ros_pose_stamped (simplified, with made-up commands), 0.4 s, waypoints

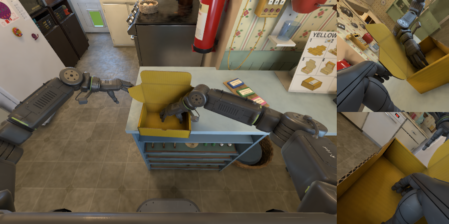R 494 -14 814, 1 1 -100, 14 99 1, 74, tips 12 -4 104, 17 81 106, 4 83 104, -10 83 103, -23 83 88. L 556 191 909, 11 -39 -92, -23 88 -40, 81, tips 12 8 104, 18 -88 105, 4 -87 105, -10 -88 102, -23 -85 87. Base. Head 0 52. Camera 145 2 1344, 60 0 -80, 0 -100 0
right_pose: {position: {x: 0.4941, y: -0.0143, z: 0.8135}, orientation: {x: 0.072, y: 0.997, z: 0.006, w: 0.004}}
right_gripper: {position: 0.0738}
right_thumb: {thumb_x: 0.0121, thumb_y: -0.0044, thumb_z: 0.1042}
right_index: {index_x: 0.0174, index_y: 0.0814, index_z: 0.1062}
right_middle: {middle_x: 0.0041, middle_y: 0.0828, middle_z: 0.1044}
right_ring: {ring_x: -0.0103, ring_y: 0.0834, ring_z: 0.1025}
right_little: {little_x: -0.0234, little_y: 0.0832, little_z: 0.0883}
left_pose: {position: {x: 0.5559, y: 0.1908, z: 0.9093}, orientation: {x: -0.127, y: 0.970, z: -0.204, w: 0.029}}
left_gripper: {position: 0.0806}
left_thumb: {thumb_x: 0.0125, thumb_y: 0.0084, thumb_z: 0.1037}
left_index: {index_x: 0.0175, index_y: -0.0875, index_z: 0.1048}
left_middle: {middle_x: 0.0036, middle_y: -0.0872, middle_z: 0.1054}
left_ring: {ring_x: -0.0102, ring_y: -0.0875, ring_z: 0.1018}
left_little: {little_x: -0.0232, little_y: -0.0852, little_z: 0.0872}
base: {forward: 0.0000, left: 0.0000, turn_left: 0.000}
head: {pan: 0.002, tilt: 0.909}

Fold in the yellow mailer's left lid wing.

right_pose: {position: {x: 0.4937, y: -0.0151, z: 0.8031}, orientation: {x: 0.073, y: 0.997, z: 0.002, w: 0.001}}
right_gripper: {position: 0.0729}
right_thumb: {thumb_x: 0.0129, thumb_y: -0.0031, thumb_z: 0.1045}
right_index: {index_x: 0.0175, index_y: 0.0830, index_z: 0.1058}
right_middle: {middle_x: 0.0034, middle_y: 0.0827, middle_z: 0.1056}
right_ring: {ring_x: -0.0103, ring_y: 0.0835, ring_z: 0.1025}
right_little: {little_x: -0.0234, little_y: 0.0836, little_z: 0.0884}
left_pose: {position: {x: 0.5029, y: 0.1639, z: 0.9070}, orientation: {x: -0.165, y: 0.969, z: -0.180, w: 0.030}}
left_thumb: {thumb_x: 0.0125, thumb_y: 0.0087, thumb_z: 0.1037}
left_index: {index_x: 0.0178, index_y: -0.0874, index_z: 0.1049}
left_middle: {middle_x: 0.0037, middle_y: -0.0874, middle_z: 0.1054}
left_ring: {ring_x: -0.0102, ring_y: -0.0877, ring_z: 0.1018}
left_little: {little_x: -0.0236, little_y: -0.0868, little_z: 0.0862}
